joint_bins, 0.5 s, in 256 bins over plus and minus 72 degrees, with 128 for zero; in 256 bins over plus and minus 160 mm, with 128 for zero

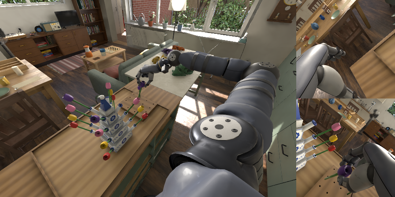R joints 61 94 -64 105 118 -39 -26, 498 -418 321, 19 22 -96, 87 41 26, 19, tips 15 30 124, 24 64 125, 6 65 125, -10 42 56, -22 41 51. L joints 81 58 -47 109 69 -99 41, 534 295 454, 0 0 -100, -100 0 0, 96, tips 15 12 123, 21 -106 124, 4 -106 125, -13 -107 122, -28 -104 102. Torso joints 825. Base. Head -46 43. Camera 108 -60 702, 51 -52 -68, -72 -70 0

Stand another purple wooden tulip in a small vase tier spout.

138 149 126 158 155 143 122 11 128 128 128 128 128 128 128 128 128 128 128 128 128 128 128 128 128 128 128 128 128 128 255 128 128 128 128 128 128 128 128 128 128 128 128 128 128 128 128 128 128 128 128 128
